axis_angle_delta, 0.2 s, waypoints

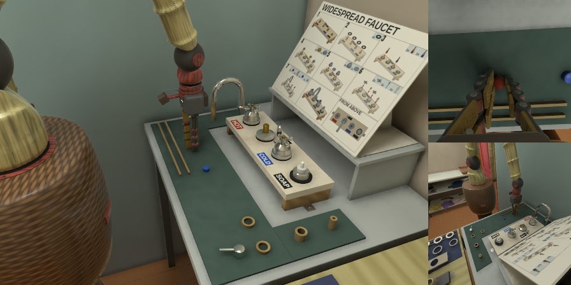R 415 276 22, 0 0 -100, 23 -97 0, 18. Camera 398 -597 599, 8 83 -55, 100 -10 -1

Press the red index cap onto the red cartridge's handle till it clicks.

position: 0.0 0.0 0.0; rotation: 0.22 -0.34 0.91 0.7; gripper: 0.9
